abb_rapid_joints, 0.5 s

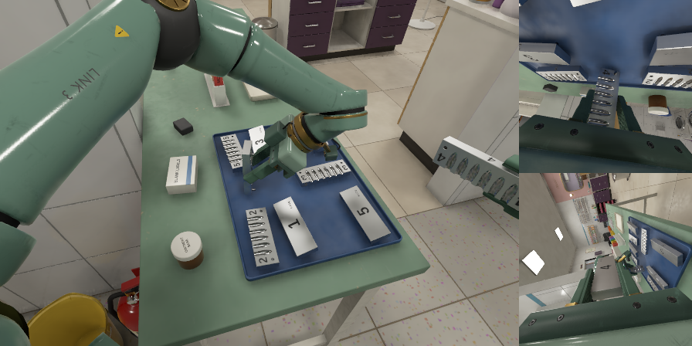R joints 48 55 -40 120 -90 26 -126, 539 -114 212, 50 86 -9, -5 -7 -100, 40. L joints 116 13 -133 77 -118 124 -55, 519 249 70, -28 64 -71, -91 -41 -1, 39. Torso joints 239. Camera 180 40 473, 60 34 -72, 49 -87 0
T_ROB_R: MoveAbsJ [48.3,55.3,-40.4,119.9,-90.0,25.5,-125.6], vmax, fine, tool0;
T_ROB_R: g_MoveTo 39.8;
T_ROB_L: MoveAbsJ [115.7,13.0,-132.6,77.2,-118.4,123.7,-54.8], vmax, fine, tool0;
T_ROB_L: g_MoveTo 39.3;
Set_torso [238.7];

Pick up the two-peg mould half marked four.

T_ROB_R: MoveAbsJ [48.2,55.3,-40.3,120.0,-89.9,25.4,-125.6], vmax, fine, tool0;
T_ROB_R: g_MoveTo 30.2;
T_ROB_L: MoveAbsJ [115.5,13.1,-132.6,77.5,-118.4,123.5,-54.4], vmax, fine, tool0;
T_ROB_L: g_MoveTo 0.0;
